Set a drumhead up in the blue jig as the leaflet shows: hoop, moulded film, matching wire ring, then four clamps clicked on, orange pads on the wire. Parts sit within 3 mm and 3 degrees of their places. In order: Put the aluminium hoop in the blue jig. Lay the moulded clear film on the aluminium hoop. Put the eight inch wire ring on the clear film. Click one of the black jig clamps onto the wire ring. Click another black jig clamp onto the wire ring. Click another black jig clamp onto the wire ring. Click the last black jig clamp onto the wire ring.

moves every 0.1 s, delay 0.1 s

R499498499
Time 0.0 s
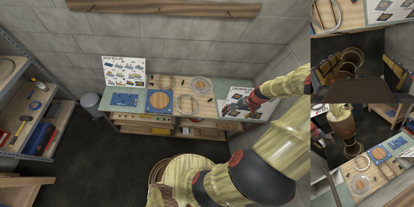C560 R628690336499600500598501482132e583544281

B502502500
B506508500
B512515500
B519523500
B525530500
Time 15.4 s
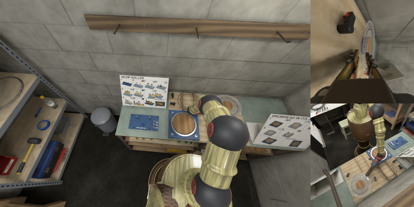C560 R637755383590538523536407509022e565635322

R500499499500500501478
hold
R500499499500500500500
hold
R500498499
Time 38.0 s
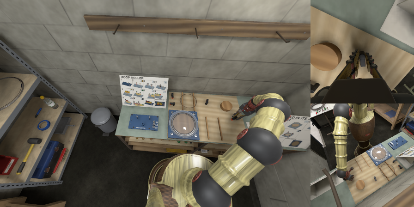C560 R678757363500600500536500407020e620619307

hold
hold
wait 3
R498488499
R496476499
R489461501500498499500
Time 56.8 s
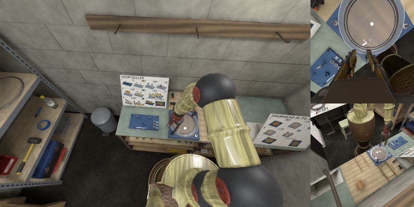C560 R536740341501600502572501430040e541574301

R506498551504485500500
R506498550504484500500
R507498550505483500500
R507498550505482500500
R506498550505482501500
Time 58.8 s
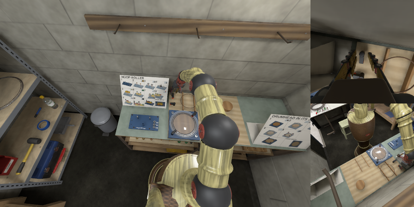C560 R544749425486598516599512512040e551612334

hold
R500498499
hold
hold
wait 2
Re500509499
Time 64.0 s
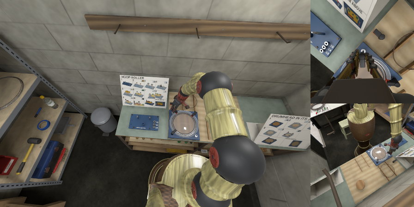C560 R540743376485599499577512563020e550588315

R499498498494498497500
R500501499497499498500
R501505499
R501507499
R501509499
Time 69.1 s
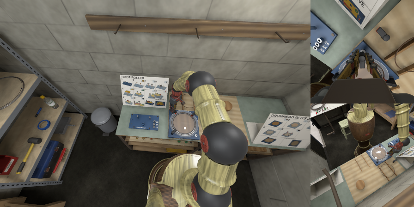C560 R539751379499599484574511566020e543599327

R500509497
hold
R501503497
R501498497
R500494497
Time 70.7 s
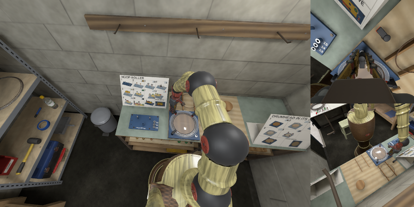C560 R539750376499599484574511566020e543597324

R500493497
R500487497
R501483497
R501483499
R501488500
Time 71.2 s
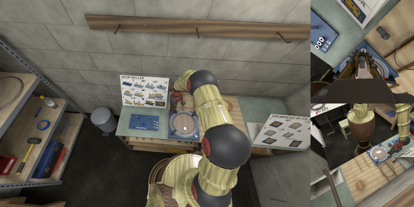C560 R539745376499599484574511566020e543594323

R501493500
hold
hold
hold
R500501498499499497500
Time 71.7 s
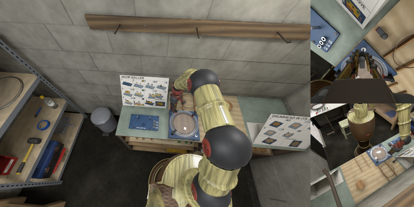C560 R539743376499599484574512566020e544592322

R500504498498498495500
R499506499498498496500
R500507500
R501508499
R502509498501500500500
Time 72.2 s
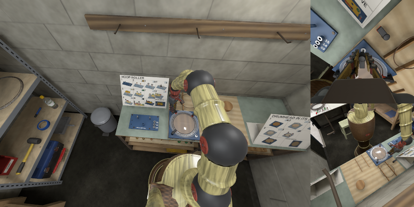C560 R539747376504598481573510567020e541596324

R501509498
R501511498
R501516498
R501521498
R501525498
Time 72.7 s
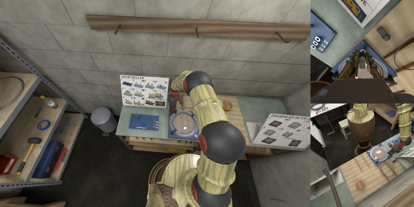C560 R539749379505598481573509567020e541598328

R501524496
R501512496
R501511496
R501505497
R501499496
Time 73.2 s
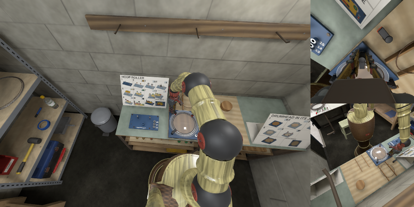C560 R539753378505598481574509567020e541602329

R501495496
R501493497
R501492497
hold
hold
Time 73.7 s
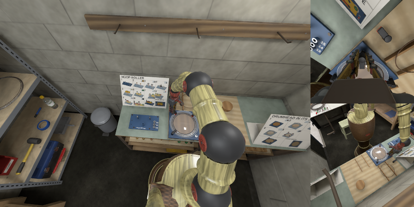C560 R539752376504598482573509567020e541599325

hold
R500497497
R500496497
hold
hold
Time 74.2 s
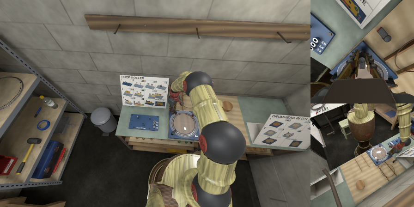C560 R539751376505598482573509567020e541599325

hold
R501493497
R501487497
R501483497
R501483499
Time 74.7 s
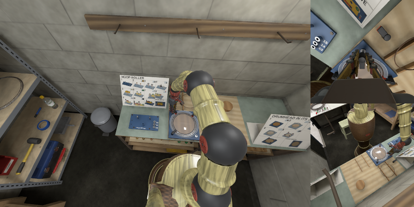C560 R539748375505598482573509567020e541597324

R501488500
R500493500
hold
hold
R501498499
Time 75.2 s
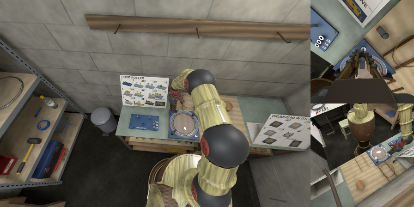C560 R539744376505598482573509567020e541594323

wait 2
R501504499500499500500
R501511499
R501513499
R501511499
R501510498
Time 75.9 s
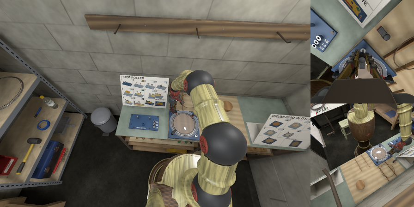C560 R539748376505598481573509568020e541597325

R501510498
R501510497
R501510497
R501511497
R501516497
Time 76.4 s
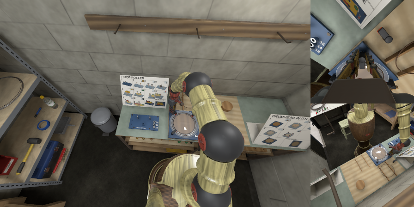C560 R539753376505598482573509568020e541601327

R501517497
R501516496
R501509496
R501502496
R501498496
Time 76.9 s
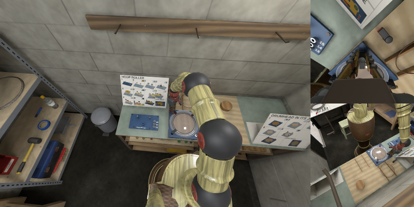C560 R539753378505598481573509568020e541602329

R501495496
hold
hold
hold
hold
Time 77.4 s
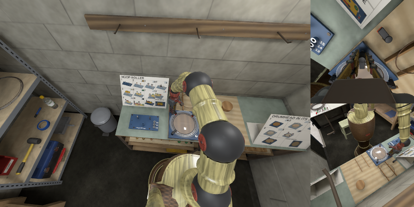C560 R539753376505598482573509568020e541600325

R501496497
R501495497
R501495497
hold
hold
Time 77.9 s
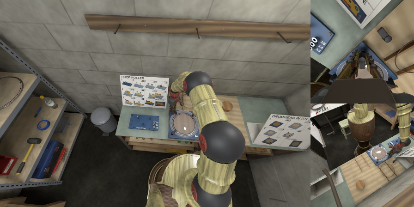C560 R539752376505598483573509568020e541599325

hold
R501492497
R501486497
R501483497
R501484498
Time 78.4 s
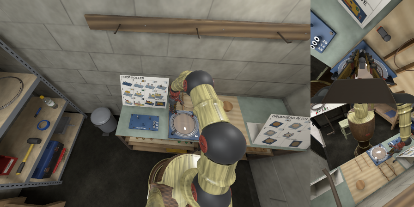C560 R539749375505598482573509568020e541597325

R500488500
R500493500
hold
hold
hold
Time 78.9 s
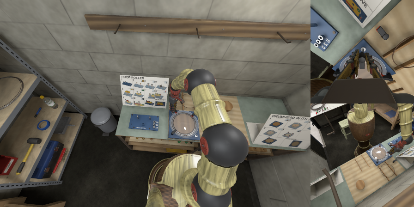C560 R539745376505598481573509568020e541594324

R501499499503500500500
R500501499506500499500
R500502499508501498500
R500502499507501498500
R500503500
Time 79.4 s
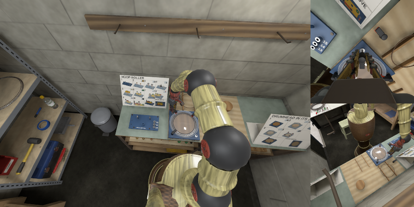C560 R539746376507599490574502568020e540593322

R500506499502500500500
R500507499
R501506498
R501505499
R501504499
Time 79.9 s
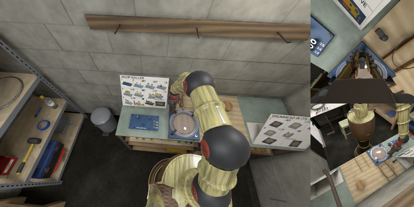C560 R539750376507599492574500568020e540594322

R500502499
R500500499
Re500511497
Re500510497
hold
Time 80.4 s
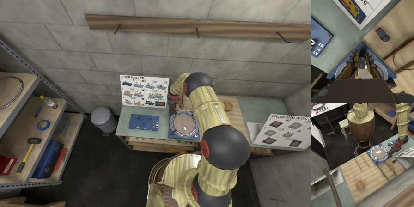C560 R539751376507599492574500568020e540596322

hold
R501498500500500500510
hold
hold
R500498499
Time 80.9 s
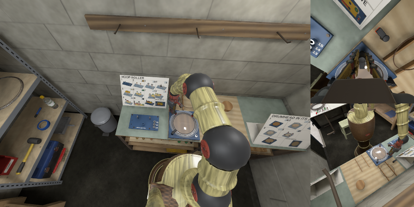C560 R539751376507599492574500568020e540597321

hold
hold
R501498499500500501500
R501496498502500502500
R501493498504500504500
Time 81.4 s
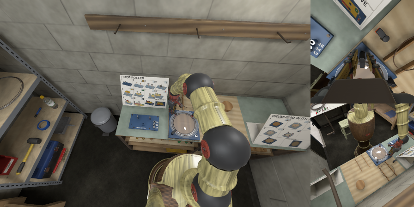C560 R539751376506600492574500567030e540597321

R501490498505500505500
R502490498505500505500
hold
R501497499501500501500
hold
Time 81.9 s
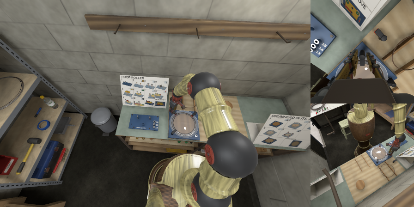C560 R539748376500600500574500568030e543592318

R500498499
hold
hold
R501499498501500500479
R501500497501500500470
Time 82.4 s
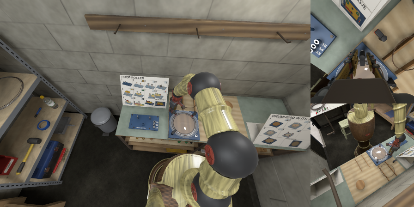C560 R539748376500600500574500567030e543592317

hold
hold
R501498499
hold
hold
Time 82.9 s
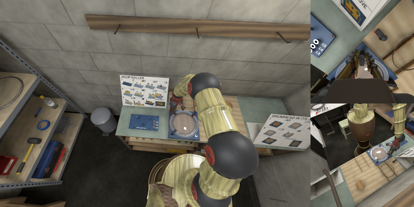C560 R539749376500600501574500568021e543592317

hold
hold
hold
hold
R500498500498500499500
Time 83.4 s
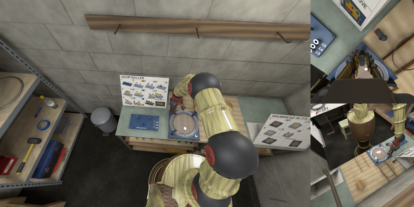C560 R539749376500600501574500567020e543592317

R500499501497500498500
R500501501
R500503501
R500504500
R501507500
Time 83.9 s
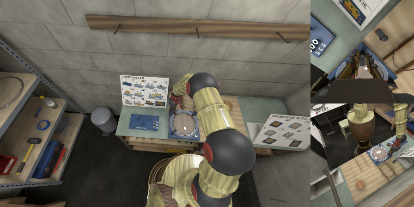C560 R538749376502600497574501567020e542593319

R501509499
R501511499
R500512499
R500510499
R500506499
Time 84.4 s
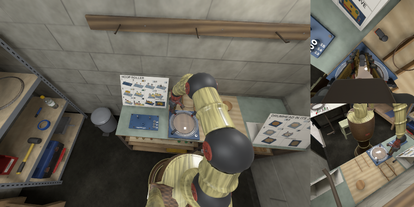C560 R538750378502600497574500567020e542595322

R500502499
R500499499
R500496499
hold
hold
